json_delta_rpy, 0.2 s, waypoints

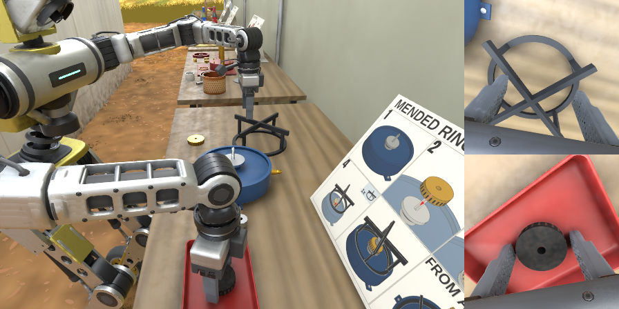R 551 -279 18, 0 0 -100, 6 100 0, 66. L 508 246 120, 0 0 -100, -30 95 0, 78. Base. Camera 644 -583 458, -19 84 -51, 98 22 -1

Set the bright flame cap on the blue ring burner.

{"right": {"position": {"x": 0.0, "y": 0.0, "z": 8.0}, "rotation": {"roll": 0.0, "pitch": -0.1, "yaw": -0.1}}, "left": {"position": {"x": -54.7, "y": -8.0, "z": -4.0}, "rotation": {"roll": -0.1, "pitch": 0.1, "yaw": 0.1}}}
